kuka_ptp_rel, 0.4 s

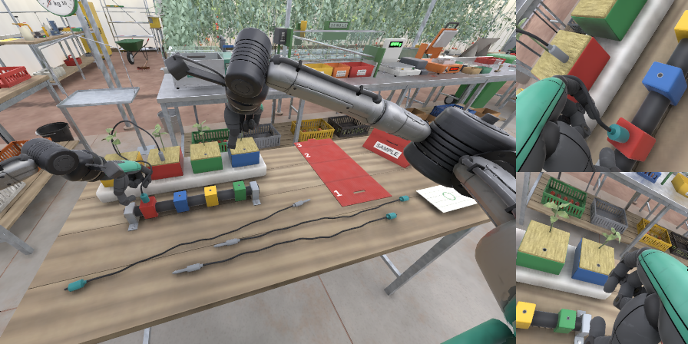R joints 90 39 -70 112 52 -96 84, 525 -86 1114, 11 13 -99, 95 -30 6, 18, tips 17 24 106, 17 70 108, 6 44 74, -10 40 66, -21 39 59. L joints 81 53 -82 93 75 -51 13, 578 178 947, -2 -2 -100, -86 50 1, 21, tips 16 -21 107, 17 -72 107, 6 -42 73, -10 -41 65, -21 -38 58. Torso joints 286. Base. Head -16 35. Camera 121 -25 1351, 74 -23 -64, -28 -96 2

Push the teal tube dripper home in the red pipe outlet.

R: PTP_REL {A1 0.01, A2 0.07, A3 0.04, A4 0.06, A5 0.03, A6 0.00, A7 -0.01}
R: GRIP(18.2)
L: PTP_REL {A1 0.04, A2 0.00, A3 0.00, A4 0.06, A5 -0.04, A6 -0.04, A7 0.07}
L: GRIP(19.8)
L: SET_thumb({thumb_x 1.8, thumb_y -6.0, thumb_z -1.3})
L: SET_index({index_x 0.5, index_y 2.4, index_z 0.1})
